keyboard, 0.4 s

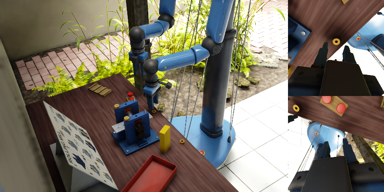R -77 813 1316, 0 100 0, -86 0 52, 35. L -15 915 1160, 0 100 -1, 51 1 86, 40. Base. Camera 1778, -4 60 80, 100 7 0

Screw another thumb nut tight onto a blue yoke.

L> d2 f4 w1 q1
